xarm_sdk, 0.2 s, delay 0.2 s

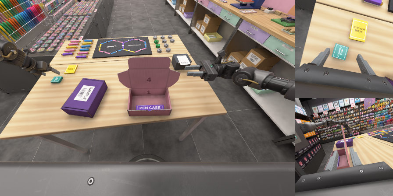R 551 -209 201, -3 100 0, 100 3 0, 36. L 673 654 78, 46 4 -89, 10 -100 1, 84. Base. Head 0 54. Camera 123 1 551, 59 0 -81, 0 -100 0
right.set_servo_cartesian([550.6, -208.6, 200.8, -83.3, -89.8, -4.9])
right.set_gripper_position(275)
left.set_servo_cartesian([672.8, 653.9, 77.9, 179.4, -27.6, 5.9])
left.set_gripper_position(651)
base.move(0.0, 0.0, 0.0)
head.move(0.1, 54.0)

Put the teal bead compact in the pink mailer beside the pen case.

right.set_servo_cartesian([550.8, -209.7, 200.5, -63.4, -89.8, -24.7])
left.set_servo_cartesian([675.8, 660.9, 44.9, 180.3, -28.8, 3.1])
